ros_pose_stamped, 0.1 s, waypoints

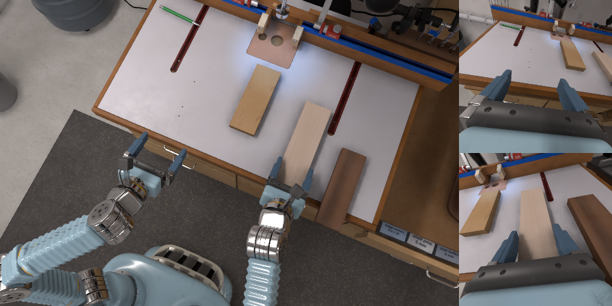R 594 -219 1027, 88 0 -47, 1 -100 0, 70. L 512 92 1064, 91 -1 -41, -1 -100 0, 94. Camera 357 -171 1952, 22 12 -97, 40 -92 -2
right_pose: {position: {x: 0.5943, y: -0.2193, z: 1.0271}, orientation: {x: 0.857, y: 0.004, z: 0.515, w: 0.000}}
right_gripper: {position: 0.0695}
left_pose: {position: {x: 0.5117, y: 0.0919, z: 1.0644}, orientation: {x: 0.839, y: -0.003, z: 0.545, w: 0.002}}
left_gripper: {position: 0.0940}

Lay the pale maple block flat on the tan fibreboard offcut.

right_pose: {position: {x: 0.5943, y: -0.2193, z: 1.0351}, orientation: {x: 0.857, y: 0.005, z: 0.515, w: -0.001}}
right_gripper: {position: 0.0480}
left_pose: {position: {x: 0.5108, y: 0.0916, z: 1.0644}, orientation: {x: 0.837, y: 0.001, z: 0.547, w: -0.001}}
